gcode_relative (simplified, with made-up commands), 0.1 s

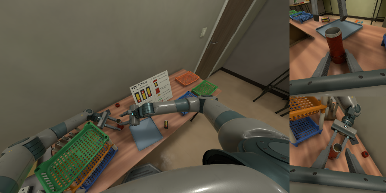R 500 60 133, 28 68 -68, 96 -17 23, 53. L 512 89 19, -35 -81 -47, -92 39 0, 48. Base. Camera 132 -20 776, 64 -17 -75, -25 -97 0

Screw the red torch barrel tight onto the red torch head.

T1 G91 G1 X0.3 Y1.9 Z0.3 A-4.3 B-2.7 C5.3 S53.6
T2 G91 G1 X0.2 Y0.3 Z-0.1 A0.0 B0.0 C0.0 S38.1
